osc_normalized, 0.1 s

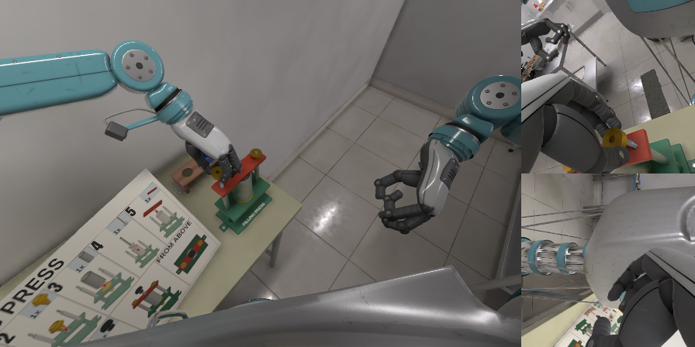R 255 -250 253, 19 63 -75, -94 34 5, 13, tips 17 27 106, 17 67 108, 6 43 74. L 391 29 241, 0 0 -100, 51 86 0, 20, tips 15 -30 124, 24 -64 125, 7 -65 125. Base. Camera 110 -13 625, 56 -10 -82, -18 -98 0

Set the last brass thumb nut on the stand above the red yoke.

[0.000, 0.000, 0.000, 0.000, 0.000, 0.000, 0.72, 0.000, 0.000, 0.000, 0.000, 0.000, 0.000, 0.000, 0.000, 0.000, -0.001, -0.003, -0.007, 0.000, 0.000, 0.000, 0.90, 0.000, 0.000, 0.000, 0.000, 0.000, 0.000, 0.000, 0.000, 0.000, 0.000, 0.000, 0.000]
